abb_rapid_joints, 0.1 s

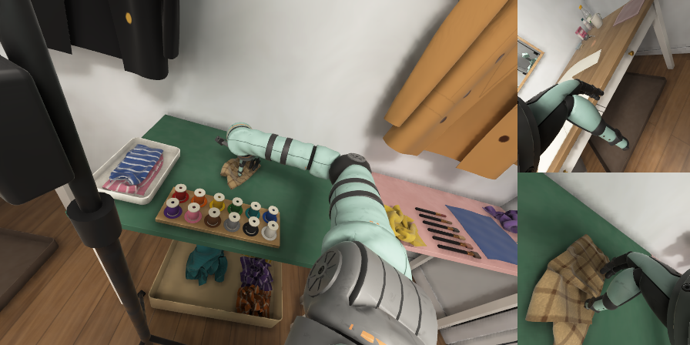R joints 30 86 -20 96 87 -114 148, 483 -577 24, 0 0 -100, -4 -100 0, 53, tips 13 6 105, 18 71 106, 3 72 105. L joints 90 63 -55 95 88 -98 90, 666 220 168, 0 0 -100, -99 -16 0, 81, tips 13 10 103, 18 -89 104, 3 -89 105. Torso joints 110. Base. Head -55 30. Camera 213 -75 497, 31 -71 -63, -78 -57 26
T_ROB_R: MoveAbsJ [30.0,85.8,-20.5,95.9,86.5,-113.8,148.0], vmax, fine, tool0;
T_ROB_R: g_MoveTo 53.1;
T_ROB_R: Set_thumb [12.8,6.2,104.8];
T_ROB_R: Set_index [17.9,71.5,105.6];
T_ROB_R: Set_middle [3.3,72.4,105.5];
T_ROB_L: MoveAbsJ [90.4,63.2,-55.3,94.9,87.7,-97.5,90.3], vmax, fine, tool0;
T_ROB_L: g_MoveTo 80.6;
T_ROB_L: Set_thumb [12.7,10.3,103.3];
T_ROB_L: Set_index [17.8,-89.0,104.3];
T_ROB_L: Set_middle [3.4,-89.5,105.3];
Set_torso [110.1];
Set_base [0.0,0.0,0.0];
Set_head [-55.1,29.9];

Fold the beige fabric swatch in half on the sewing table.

T_ROB_R: MoveAbsJ [30.1,85.0,-20.9,95.4,85.5,-113.3,147.8], vmax, fine, tool0;
T_ROB_R: g_MoveTo 53.4;
T_ROB_R: Set_thumb [12.9,6.1,104.8];
T_ROB_R: Set_index [17.8,71.7,105.6];
T_ROB_R: Set_middle [3.3,72.6,105.5];
